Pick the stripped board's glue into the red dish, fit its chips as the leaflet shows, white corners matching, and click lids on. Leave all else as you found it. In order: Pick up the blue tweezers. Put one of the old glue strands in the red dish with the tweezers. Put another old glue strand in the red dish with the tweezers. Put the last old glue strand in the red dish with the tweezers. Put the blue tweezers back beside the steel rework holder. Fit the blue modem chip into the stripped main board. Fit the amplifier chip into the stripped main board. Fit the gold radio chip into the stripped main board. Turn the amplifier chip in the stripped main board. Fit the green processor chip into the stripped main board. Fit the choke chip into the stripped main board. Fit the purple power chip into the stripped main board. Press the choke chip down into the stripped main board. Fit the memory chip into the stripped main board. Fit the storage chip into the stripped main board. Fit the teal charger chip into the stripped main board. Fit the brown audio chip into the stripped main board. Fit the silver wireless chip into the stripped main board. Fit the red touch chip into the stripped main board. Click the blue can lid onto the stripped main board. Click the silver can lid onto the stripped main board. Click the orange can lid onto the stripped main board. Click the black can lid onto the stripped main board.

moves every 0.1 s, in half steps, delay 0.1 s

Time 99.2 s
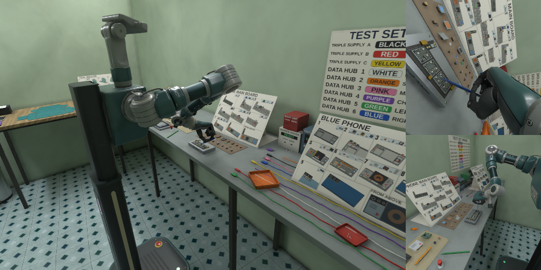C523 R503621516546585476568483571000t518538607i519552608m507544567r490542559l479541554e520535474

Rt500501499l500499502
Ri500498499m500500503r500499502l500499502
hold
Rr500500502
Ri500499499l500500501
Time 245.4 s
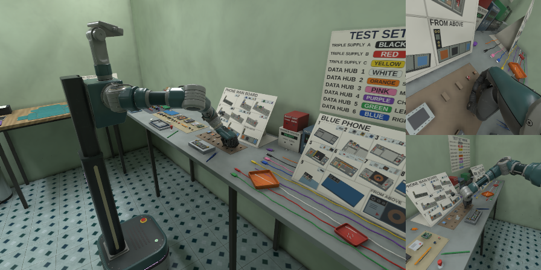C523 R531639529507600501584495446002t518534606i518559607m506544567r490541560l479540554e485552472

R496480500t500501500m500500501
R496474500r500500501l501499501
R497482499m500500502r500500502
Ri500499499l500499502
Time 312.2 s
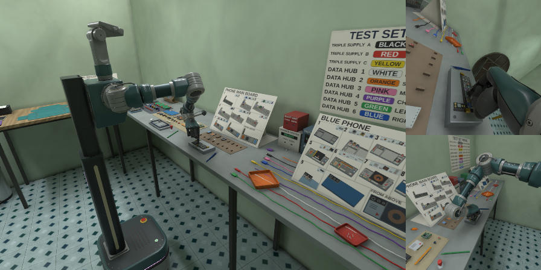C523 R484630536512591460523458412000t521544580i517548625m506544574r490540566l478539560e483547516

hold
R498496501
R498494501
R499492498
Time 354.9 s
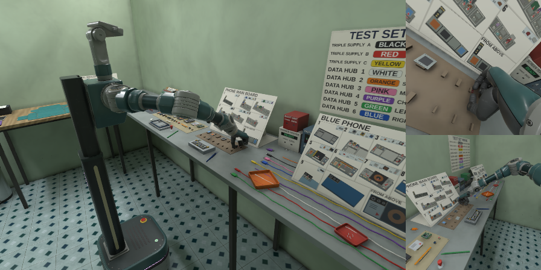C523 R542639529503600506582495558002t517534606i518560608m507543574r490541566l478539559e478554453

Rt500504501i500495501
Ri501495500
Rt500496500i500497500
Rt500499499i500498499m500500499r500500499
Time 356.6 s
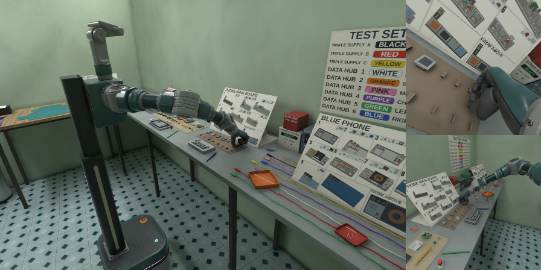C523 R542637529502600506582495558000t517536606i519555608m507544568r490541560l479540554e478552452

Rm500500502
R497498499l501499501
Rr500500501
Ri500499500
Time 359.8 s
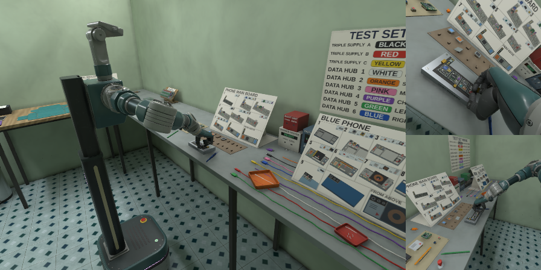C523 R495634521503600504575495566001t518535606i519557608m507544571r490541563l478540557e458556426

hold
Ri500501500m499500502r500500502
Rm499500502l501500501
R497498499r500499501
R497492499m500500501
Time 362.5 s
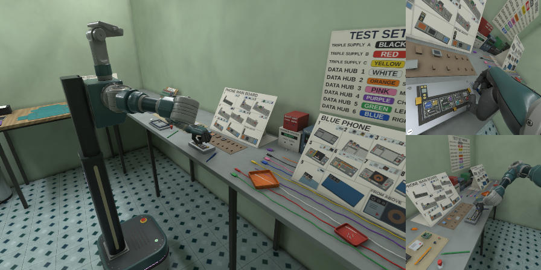C523 R494628521527596496594473480004t517533606i518561608m506543574r490540566l479539559e480560456

R497498507495540492500e529496581
R498496508494540490500e529480588
R495498508493540493500e526456599
R497496507493540493500
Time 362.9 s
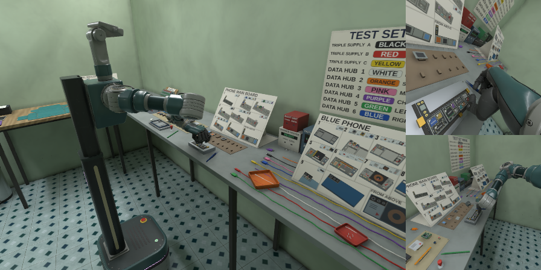C523 R494628522531594485583466455004t517533606i518561608m506543574r490540566l479539559e485556474

R499494506492542491500
R499496506493540493500e505450591
R499494510493536493500e500458580
R497494511495528496500e497476559
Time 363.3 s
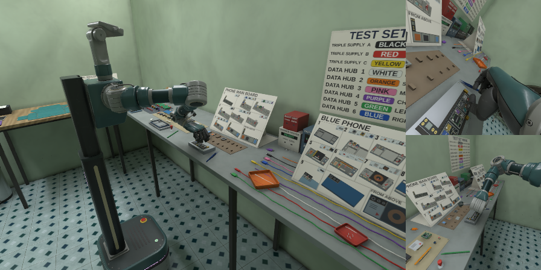C523 R494627523530591473566460436004t517533606i518561608m506543574r490540566l479539559e487547492

R495496508496516498500e499488529
hold
R497500499498502501500
hold
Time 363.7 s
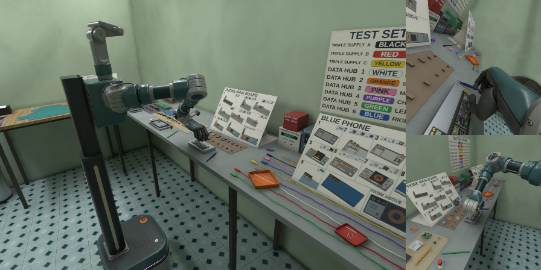C523 R494626524529590468558457431004t517533606i518561608m506543574r490540566l479539559e487546496

hold
Rt504502501i499503501m500500501
Rt524513502i498518509m499500514r500499504l500499501
Rt541529495i498551507m498529546r498509534l499500516
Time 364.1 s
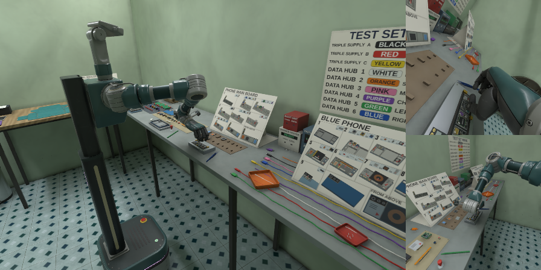C523 R494626524528590468558457431004t520534607i518563609m506543575r490540566l479539559e487546496

Rt543545482i506569494m497582544r494550554l492520540
Rt523552470i510561481m499602516r493594534l482563538
Rt499546469i509533481m500578487r493596498l481577513
Rt492528479i505511490r498559477l486563487
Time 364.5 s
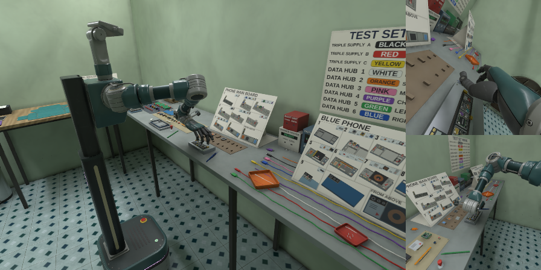C523 R494626524528590468558457431035t568584587i523637604m504631620r483607620l467576605e487546496

Rt496510491i501499501m501507494l496527484
Rt499494505i495478518m500481511r501496503
Rt493478514i491445529m499433515r503451521l503481511
Rt481464514i492419522m501404483r506409502l511439510
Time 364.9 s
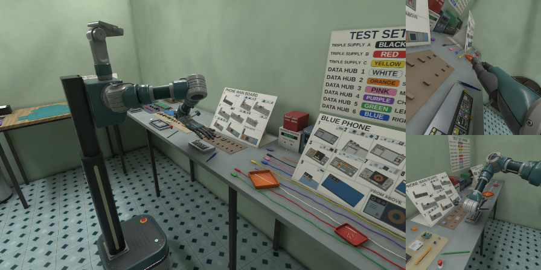C523 R494626524528590468558457431019t560599577i523630610m504636616r483639603l459619589e487546496

Rt469456503i497429508m502421458r507410463l517423482
Rt470463494i500457497m503462456r505447451l514442460
Rt479475493i501484497r502485467l510478462
Rt491490496i500494498m500498493
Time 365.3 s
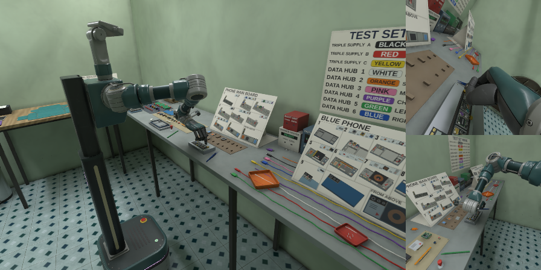C523 R494626524528590468558457431000t529552584i517551625m506544581r490541575l476539570e487546496

Rt496498498i501495499m500500495r500500494l501500495
R496504500t498498499i500499500
R495510503i500499500
R493514504502500499500i500501500
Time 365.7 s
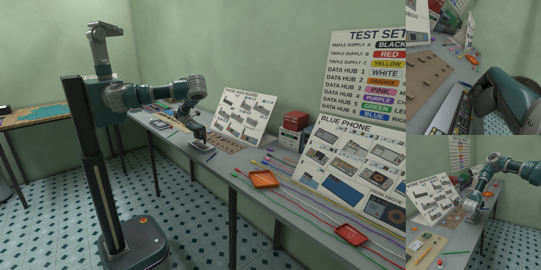C523 R494627524528590468558457431000t522545580i517548624m506544575r490540567l478539560e487547496

R493512504i500501500r500500499
R494510501i500501500
R496508500i500499500
R497506499i500498499
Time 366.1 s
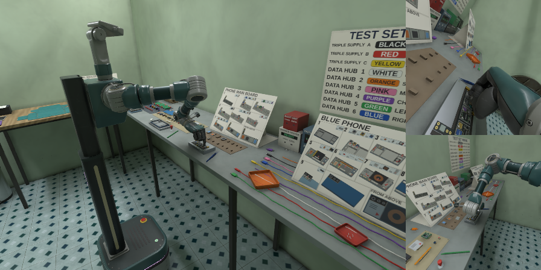C523 R493629525528591469558458430000t521544580i517548624m506544574r490540566l478539560e487548497

Ri500499500
Ri500501500
R500500500
hold
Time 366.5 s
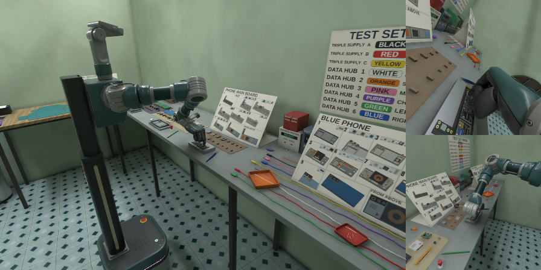C523 R493630525528591469558458430000t521544580i517547624m506544574r490540566l478539560e487549497

R501500497
hold
R499500498
R499500498500498500500
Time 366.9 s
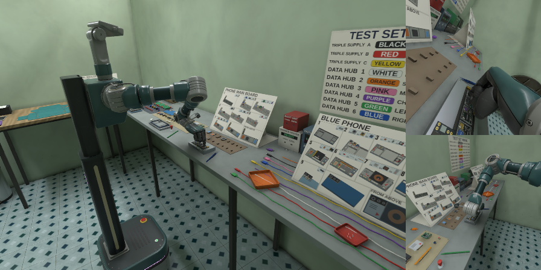C523 R494630525528591469558458430000t521544580i518545624m506544574r490540566l478539560e487549497

R501500497
hold
hold
Ri499504501
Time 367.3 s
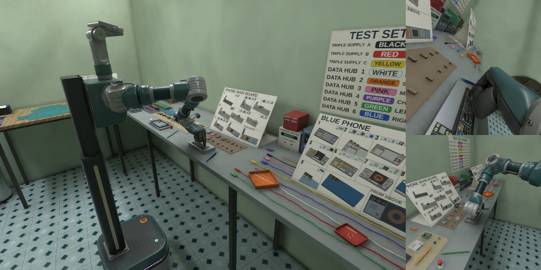C523 R494630524528591469559458431000t521544580i518545624m506544574r490540566l478539560e487548496

R497498502
R495496503
R495494503i499505502
R494492499
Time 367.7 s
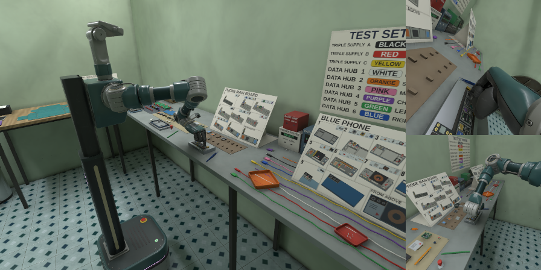C523 R494630524528591469559458431000t521544580i518546624m506544574r490540566l478539560e487548497

R491490496i500502501
R489490493
R485492491
R486494492500502500500
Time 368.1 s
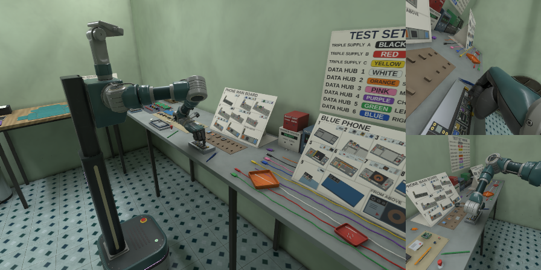C523 R493628524528591469559458431000t521544580i517548625m506544574r490540566l478539560e487547495

hold
hold
hold
R499504498
R501508497
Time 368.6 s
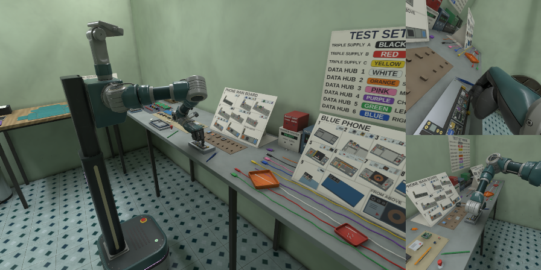C523 R491628523528591469558458430000t521544580i517548625m506544574r490540566l478539560e487547495

R501510497
R499506498
R497504499
R498502501
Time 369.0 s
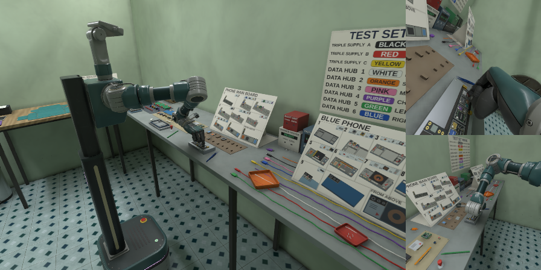C523 R492630522528591469558458430000t521544580i517548625m506544574r490540566l478539560e487548495

R497502502
R495500503
R494498501i500499500
R494498501
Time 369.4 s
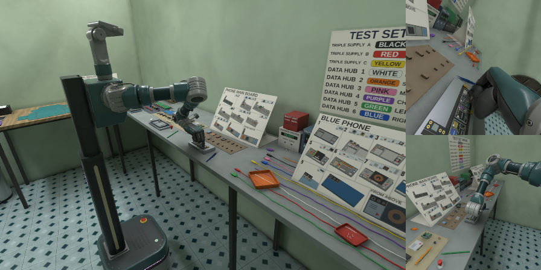C523 R492630522528591469558458430000t521544580i517549625m506544574r490540566l478539560e487549496

R494500501500502500500
R494500501
R494498501
R494498501i499501500
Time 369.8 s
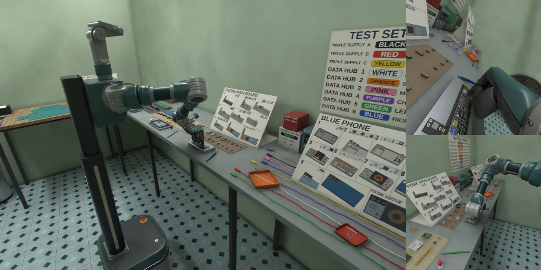C523 R491630523528591469558458430000t521544580i518547624m506544574r490540566l478539560e487549496

hold
hold
Ri500502501
R500498500i500502501
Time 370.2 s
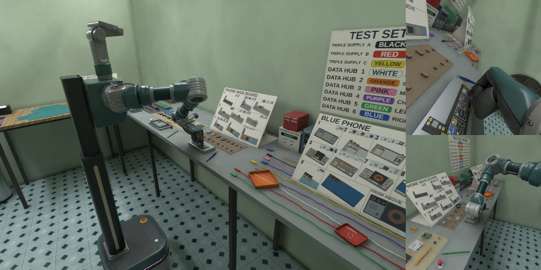C523 R491630523528591469558458430000t521544580i518546624m506544574r490540566l478539560e487549496

R500496500
R500492500
R497490499e498488504
R499488498e497478507
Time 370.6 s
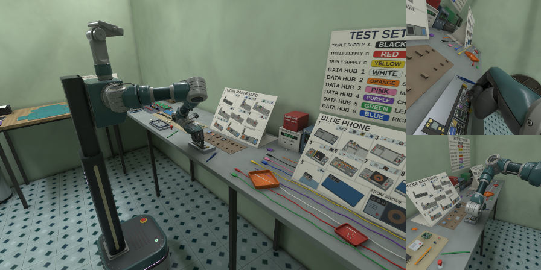C523 R491629523528591469558458430000t521544580i518548625m506544574r490540566l478539560e487548496

R502488499e497474507
R503486501e498476504
R502492499e498486501
hold
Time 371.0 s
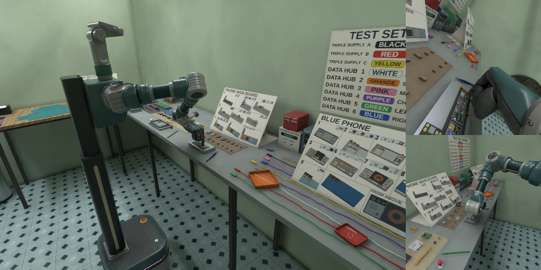C523 R492627523528591469558458430000t521544580i518548625m506544574r490540566l478539560e486543497

hold
hold
R498504504
R497510507500498500500
R497512507
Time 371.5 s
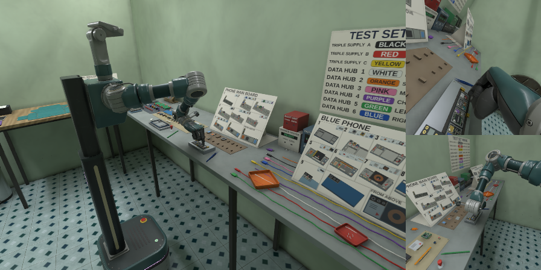C523 R492628523528591469558458430000t521544580i518548625m506544574r490540566l478539560e486544498

R498510504
R498508501
R497506499
R497504499
